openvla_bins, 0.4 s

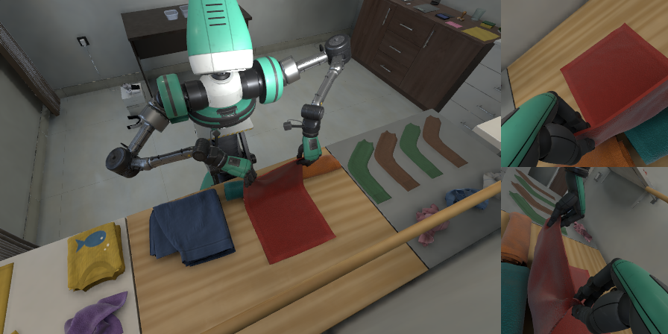R -8 43 904, 28 61 74, 95 -6 -31, 1, tips 18 39 124, 23 56 127, 5 52 126, -12 47 121, -28 49 110. L 203 -24 976, -20 38 90, -34 -89 30, 0, tips 14 -40 125, 21 -51 126, 3 -48 126, -12 -47 122, -28 -49 109. Base. Camera 1738, 1 -61 -80

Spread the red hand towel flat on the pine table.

129 146 147 127 126 119 0 128 128 128 128 128 128 128 128 128 128 128 128 128 128 128 133 144 146 136 125 130 0 128 128 128 128 128 128 128 128 128 128 128 128 128 128 128 128 128 128
